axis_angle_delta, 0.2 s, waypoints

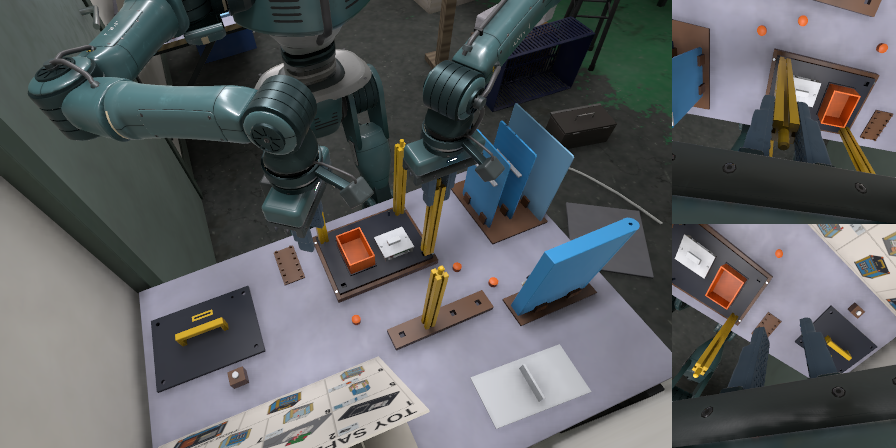R 516 -165 304, 0 0 -100, 78 -62 0, 32. L 481 61 231, 0 0 -100, 0 -100 0, 20. Base. Camera 843 -202 768, -57 13 -81, 35 93 -10

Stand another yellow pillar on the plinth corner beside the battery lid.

right position: 0.0 0.0 0.0
left position: -0.8 0.1 -0.8; rotation: 0.38 0.88 0.28 0.3; gripper: 0.0
